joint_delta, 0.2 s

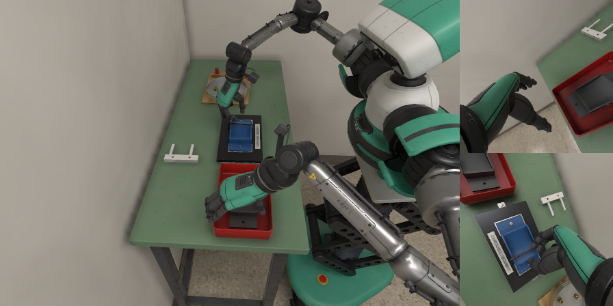R joints 126 47 -113 103 101 -73 21, 484 -164 108, -37 -25 -90, 77 47 -44, 20, tips 15 29 124, 24 64 126, 7 64 125, -10 40 66, -21 39 60. L joints 98 83 -72 129 74 -77 46, 464 279 169, 0 1 -100, -100 1 0, 96, tips 15 10 124, 21 -102 125, 4 -104 125, -12 -104 121, -28 -102 104. Torso joints 211. Base. Camera 448 622 695, 6 -70 -71, -100 -7 -2

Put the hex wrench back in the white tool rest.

R479448520447550444243501t500500500m500500500r500500500l500500500 L504500503500504497499500t500501500i500499500m500501500r500500500l500498500 T498 B500500500
